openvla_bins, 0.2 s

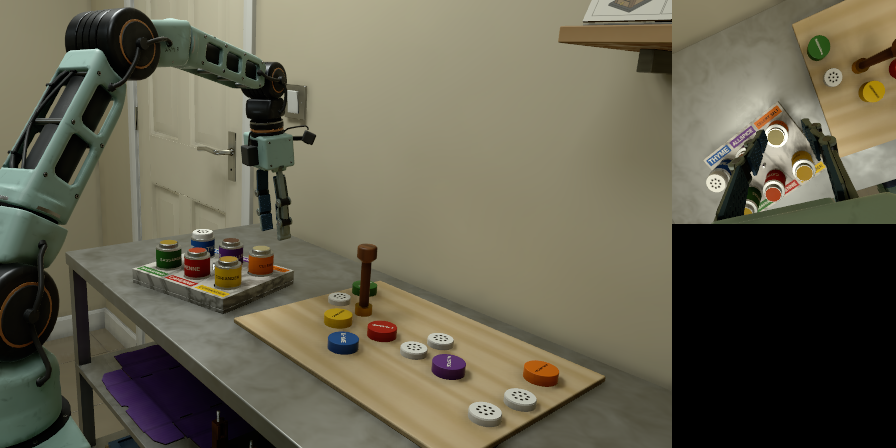R -122 1 1201, 4 95 32, 55 25 -80, 61. Base. Camera 450, 5 -97 -25

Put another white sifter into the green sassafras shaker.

154 135 114 126 154 137 113 128 128 128
